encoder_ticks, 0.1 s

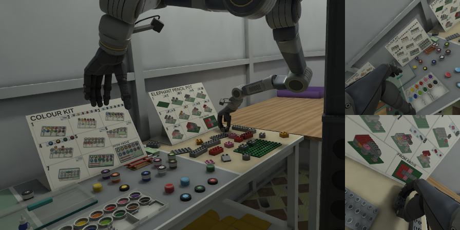R joints -84 -31 93 69 26 -37 12, 434 -490 21, 0 0 -100, 89 -46 0, 28, tips 15 24 125, 24 67 126, 6 67 126, -10 40 66, -21 39 59. L joints -2 102 101 113 -68 -98 -129, 363 399 331, 0 0 -100, -95 30 0, 96, tips 15 12 123, 21 -106 124, 4 -106 125, -13 -107 122, -28 -104 102. Torso joints 731. Base. Camera -95 856 422, 53 -82 -21, -85 -52 -9
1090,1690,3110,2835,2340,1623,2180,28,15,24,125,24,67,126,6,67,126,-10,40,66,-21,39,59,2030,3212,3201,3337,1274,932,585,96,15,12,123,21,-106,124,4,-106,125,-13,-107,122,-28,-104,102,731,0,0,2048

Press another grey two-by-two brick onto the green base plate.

1094,1689,3109,2841,2341,1619,2179,11,18,56,113,22,51,120,5,52,119,-10,40,63,-21,39,57,2030,3212,3201,3337,1274,932,585,96,15,12,123,21,-106,124,4,-106,125,-13,-107,122,-28,-104,102,731,0,0,2048
